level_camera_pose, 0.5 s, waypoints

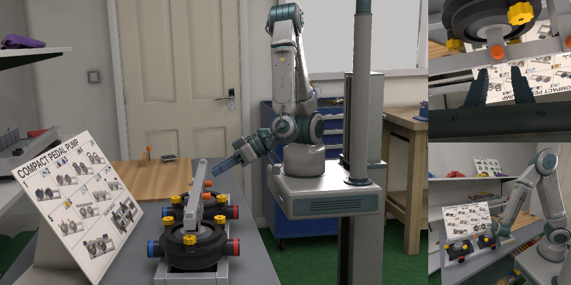R -7 361 1224, -86 50 2, -8 -8 -99, 30. Base. Camera 1399, -1 22 98, 100 4 0
R498590556414550502492492401030 B500500500

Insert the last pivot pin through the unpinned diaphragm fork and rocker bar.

R464583571420560498462446425030
